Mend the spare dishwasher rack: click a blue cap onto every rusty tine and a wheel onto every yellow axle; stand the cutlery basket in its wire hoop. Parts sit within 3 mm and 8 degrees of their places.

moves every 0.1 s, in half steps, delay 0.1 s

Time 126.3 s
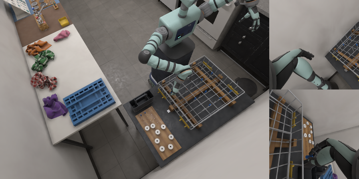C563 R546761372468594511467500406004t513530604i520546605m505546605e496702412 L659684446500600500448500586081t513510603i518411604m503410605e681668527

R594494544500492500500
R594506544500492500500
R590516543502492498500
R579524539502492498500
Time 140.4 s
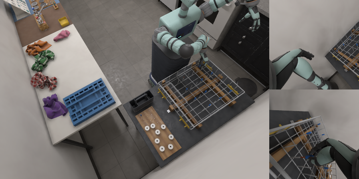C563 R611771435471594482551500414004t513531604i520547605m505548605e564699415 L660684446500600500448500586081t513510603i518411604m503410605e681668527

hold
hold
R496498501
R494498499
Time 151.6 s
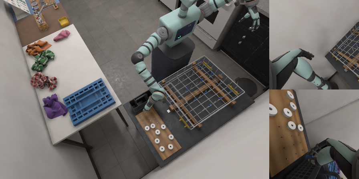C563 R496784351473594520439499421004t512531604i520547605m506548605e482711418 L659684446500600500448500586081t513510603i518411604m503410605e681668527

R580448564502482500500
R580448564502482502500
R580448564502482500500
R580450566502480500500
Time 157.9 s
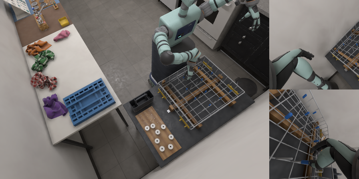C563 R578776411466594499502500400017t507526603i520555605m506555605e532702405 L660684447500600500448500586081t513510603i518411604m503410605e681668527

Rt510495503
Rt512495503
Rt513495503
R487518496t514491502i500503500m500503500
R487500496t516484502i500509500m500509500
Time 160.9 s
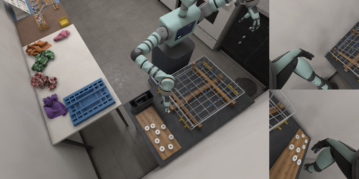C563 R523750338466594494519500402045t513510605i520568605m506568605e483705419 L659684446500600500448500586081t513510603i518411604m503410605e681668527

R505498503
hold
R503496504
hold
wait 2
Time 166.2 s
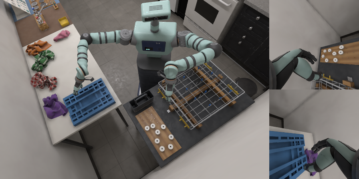C563 R366751378470594517451500413045t513510605i520568605m506568605e387705466 L532732347517599497519500598038t513484604i520433606m505433605e600685402

L490592451497502495500
L490592451497502495500
L490592451496502493500t500505500
L488590451496502493500
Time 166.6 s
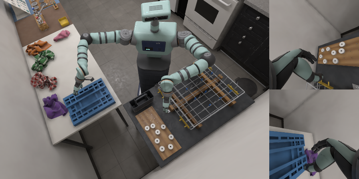C563 R366751378470594517451500413045t513510605i520568605m506568605e387705466 L530752336522597496521500598043t512488604i520433606m505432605e593697395

L488590451496502493500
L490590451496502493500
L490590449496502493500
L490590451496502493500e441568489
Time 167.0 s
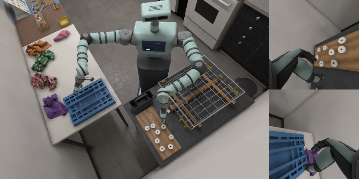C563 R366751378470594517451500413045t513510605i520568605m506568605e387705466 L527773324529596494522499597045t513489604i520433606m505432605e584711389

L492584459496502493500e442562495
L494576471497502495500e449558500
L499564484497502496500
L503546493
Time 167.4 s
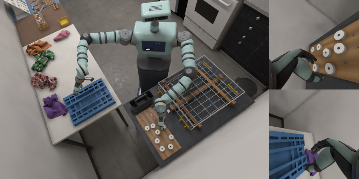C563 R366751378470594517451500413045t513510605i520568605m506568605e387705466 L525792316534594493524499597045t513489604i520433606m505432605e572724388

L504524499
hold
L502496502
hold
hold
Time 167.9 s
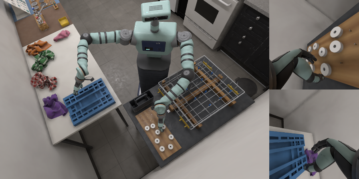C563 R366751378470594517451500413045t513510605i520568605m506568605e387705466 L525797315534594492524500597045t513489604i520433606m505432605e569729388

L503498505
L505500507
L506504509
L505508507
L503514505
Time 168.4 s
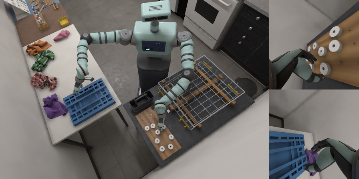C563 R366751378470594517451500413045t513510605i520568605m506568605e387705466 L526798316534594492524500597045t513489604i520433606m505432605e570730388

L503518504
L503518504
L503516504t500496500i500503500m500502500
L500510502t500494500i500505500m500504500
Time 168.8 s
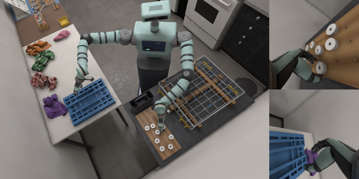C563 R366751378470594517451500413045t513510605i520568605m506568605e387705466 L526802317534594492524500597045t513489604i520433606m505432605e570732388

L502504502m500504500
L503500504t500495500i500505500m500504500
Lt500496500i500506500m500504501
Lt500496500m500504501
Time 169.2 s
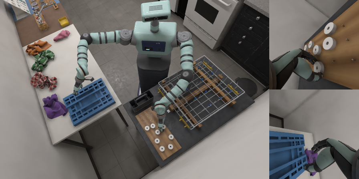C563 R366751378470594517451500413045t513510605i520568605m506568605e387705466 L525804317534594492524500597035t513484604i520437606m505436605e569733389

Lt500501500i500500499m500505500
Lt500497499i500503499m500501499
Lt501488497i500507498m500504498
Lt502480495i499510498m500506497
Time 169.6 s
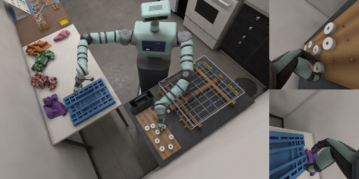C563 R366751378470594517451500413045t513510605i520568605m506568605e387705466 L525804317534594492524500597033t512485605i520440605m505439605e569733389

Lt501485497i499508498m500506498
Li499508499
hold
L502486502t502484497i499510498m500505499
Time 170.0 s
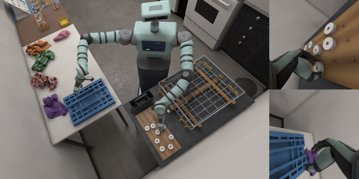C563 R366751378470594517451500413045t513510605i520568605m506568605e387705466 L525804317534594492524500597030t512482604i520440605m505440604e569733389

L505466503t502483496m500506499
L513442506501498504500i498511497
L528422509500494510500e548446497
L546414515500490518500t503482496i498512497m499507498e571440500
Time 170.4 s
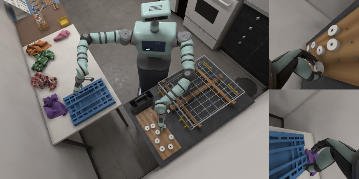C563 R366751378470594517451500413045t513510605i520568605m506568605e387705466 L526797317533594492523500597029t512481604i521440606m506440605e572729388

L563416520501488524500t503481495e591446508
L576420524502486528500e600448519
L580424525504484530500m500507498e600454529
L584426524504484530500
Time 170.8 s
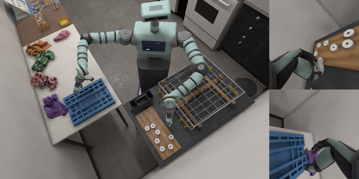C563 R366751378470594517451500413045t513510605i520568605m506568605e387705466 L538780321517598494515504599029t512481604i520440606m505440605e592716390

L589436525502484528500
L593446528502484528500
L600456531502484528500
L604466532502484530500
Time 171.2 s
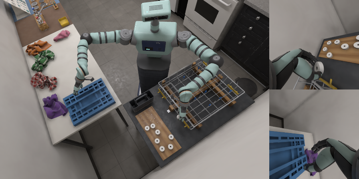C563 R366751378470594517451500413045t513510605i520568605m506568605e387705466 L556766326496600495502505600029t512481604i520440606m505440605e614709400

L606476532502484530500
L606482532502484528500
L604486532502486528500
L592490531502486528500
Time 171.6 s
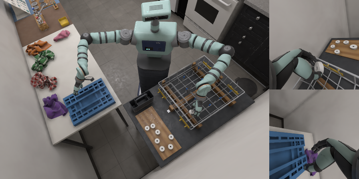C563 R366750378470594517451500413045t513510605i520568605m506568605e387705466 L578761333475597494489503599029t512481604i520440606m505440605e632707417

L572492524502484528500
L546492515502488522500
L520494506
L504498501500498502500
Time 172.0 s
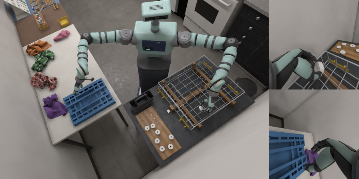C563 R367750379470594517451500413045t513510605i520568605m506568605e387705466 L593759338457590492479499598029t512481604i520440606m505440605e640706430

hold
hold
B497503500
B490511500
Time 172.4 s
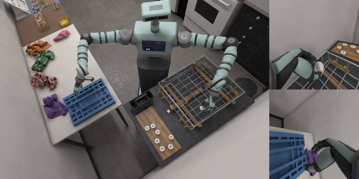C563 R366751378470594517451500413045t513510605i520568605m506568605e387705466 L594759338456589491478499598029t512481604i520440606m505440605e640706430

B480522501
B471532502
Lt504482495i498513496 B465539502
B463541502
